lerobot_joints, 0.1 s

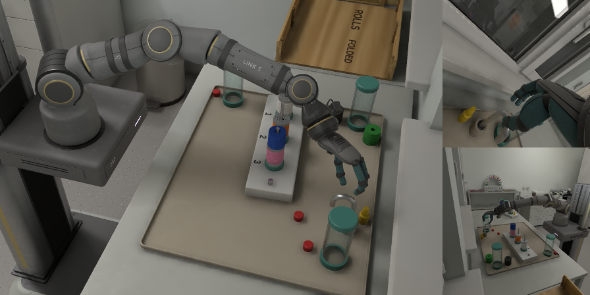R joints -23 64 -46 50 -5 34 57, 736 -60 139, 25 -22 -94, 72 -60 34, 32, tips 13 17 104, 20 62 105, 6 62 105. Torso joints 474. Base. Camera 687 -839 969, -20 68 -70, 96 28 0
{"j1.pos": -22.9, "j2.pos": 64.3, "j3.pos": -45.8, "j4.pos": 49.8, "j5.pos": -4.9, "j6.pos": 34.5, "j7.pos": 57.1, "grip.pos": 39, "thumb_x.pos": 12.9, "thumb_y.pos": 17.5, "thumb_z.pos": 104.4, "index_x.pos": 20.2, "index_y.pos": 61.5, "index_z.pos": 105.4, "middle_x.pos": 5.6, "middle_y.pos": 61.8, "middle_z.pos": 105.0, "t1.pos": 474.3, "forward.pos": 0.0, "left.pos": 0.0, "turn_left.pos": 0.0}

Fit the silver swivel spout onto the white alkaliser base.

{"j1.pos": -17.5, "j2.pos": 70.2, "j3.pos": -44.2, "j4.pos": 40.2, "j5.pos": -3.9, "j6.pos": 36.0, "j7.pos": 57.1, "grip.pos": 39, "thumb_x.pos": 12.9, "thumb_y.pos": 17.3, "thumb_z.pos": 104.4, "index_x.pos": 20.7, "index_y.pos": 61.7, "index_z.pos": 105.4, "middle_x.pos": 5.5, "middle_y.pos": 62.3, "middle_z.pos": 105.0, "t1.pos": 474.4, "forward.pos": 0.0, "left.pos": 0.0, "turn_left.pos": 0.0}
